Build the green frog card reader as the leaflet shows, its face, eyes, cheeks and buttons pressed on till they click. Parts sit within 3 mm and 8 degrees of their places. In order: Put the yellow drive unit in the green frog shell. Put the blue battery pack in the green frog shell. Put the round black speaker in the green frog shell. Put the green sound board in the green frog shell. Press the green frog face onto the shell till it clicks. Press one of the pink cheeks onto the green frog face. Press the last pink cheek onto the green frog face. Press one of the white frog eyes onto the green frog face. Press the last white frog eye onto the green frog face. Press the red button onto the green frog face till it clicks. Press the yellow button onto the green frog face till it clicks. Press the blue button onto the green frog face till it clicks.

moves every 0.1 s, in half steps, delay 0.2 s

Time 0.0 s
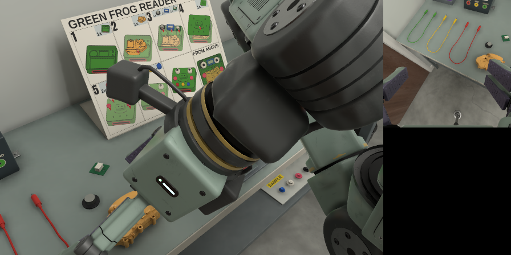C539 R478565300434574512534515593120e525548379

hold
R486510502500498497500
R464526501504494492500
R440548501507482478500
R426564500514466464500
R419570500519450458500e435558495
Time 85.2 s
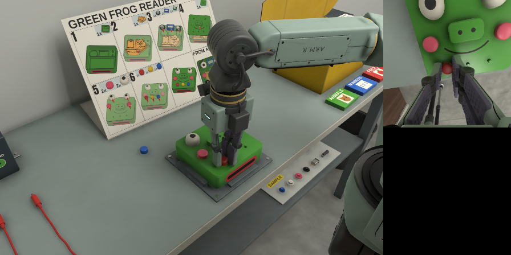C539 R515619374500600501586500551017e604567385

hold
hold
hold
R500488500
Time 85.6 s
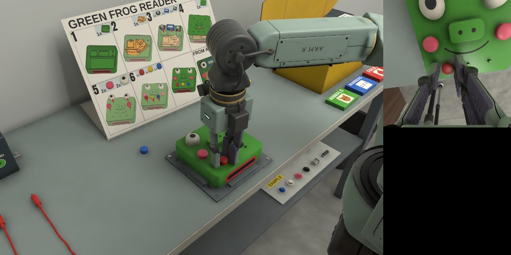C539 R515619374500600500586500552025e604567385

R501474502500500500475
R504456517501504502500
R511446541507510505500
R521458577519528513500
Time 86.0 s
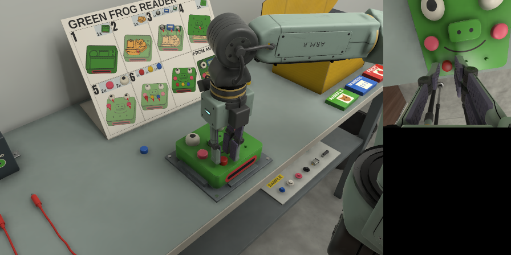C539 R515616374500600500586500552024e604566385

R529478609531544521500
R534494623540556529500
R534504621546558532500e566520452
R533508619547560534500
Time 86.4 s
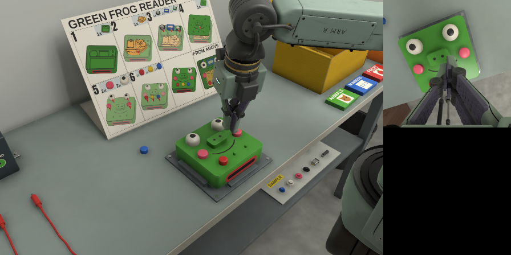C539 R519608392491598517595504531000e612564379

R534510623545560538500
R535510628541560542500
R536510632533560542500
R538512631517560541500
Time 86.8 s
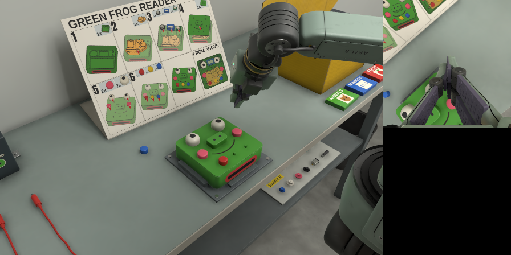C539 R526610417482584551597524493000e624568370

R538514631501558541500
R539514632489554549500
R536516632484548555500
R534524626487542559500
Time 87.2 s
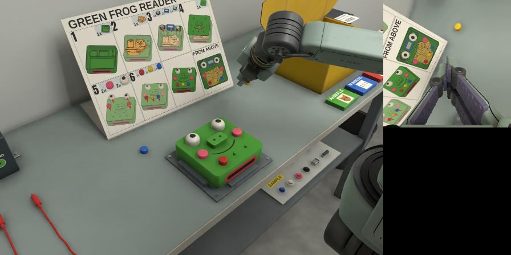C539 R534612443484575564576551459000e627578371

R533534622491536557500
R523544588497522542500
R514546556499510524500
R505532527
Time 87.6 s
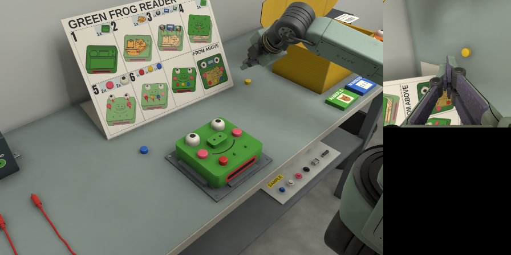C539 R541617469473573563537568437000e625593375

R501514510
hold
hold
R495514510
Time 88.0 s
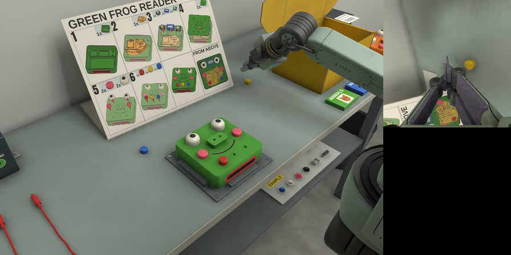C539 R542622474469571563531571436000e625601375

R490528519
R488544520
R492548512
R500536500
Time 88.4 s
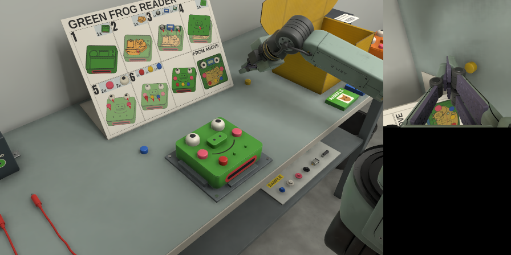C539 R540626476469571564531571437000e624602376

R507514489
R512500474
R517498462
R521500456
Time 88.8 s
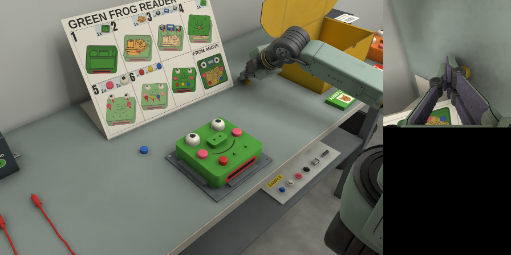C539 R541632476469571564531571437000e623606376

R522502455
R522502452e531500463
R522504452
R522504455
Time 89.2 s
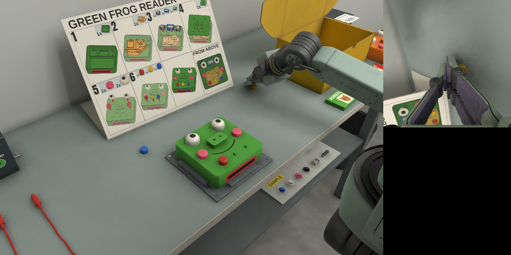C539 R545631467469570564531571437000e629608370

R520504459
R515504469
R510504478
hold
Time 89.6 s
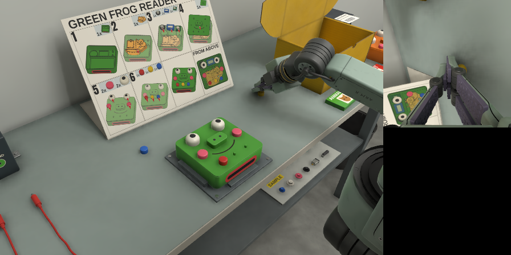C539 R549631458469570564531571437000e635608362

hold
R500504500
hold
R500502500
R498488504
R496470508499502498540
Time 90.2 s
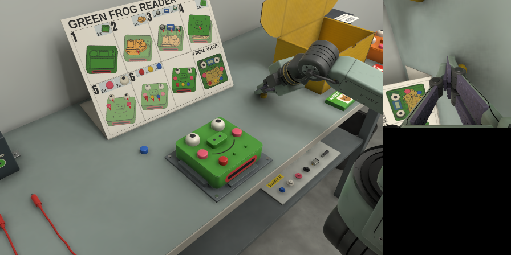C539 R550631455469570564531571437000e637609360

R500460506504502483540
R503462500508502467540
R506470495513498450536
R508476491515492443500e483412523
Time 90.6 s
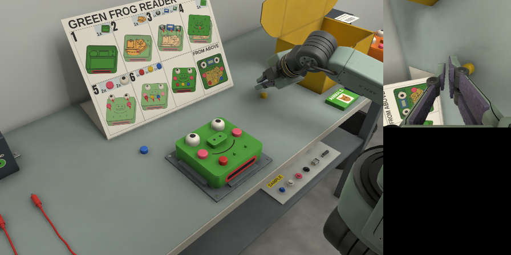C539 R550625456475572565536569438009e636604362

R513478481507478444500e490414506
R518478474496468446500
R518490474486474449500
R513502481482486455500
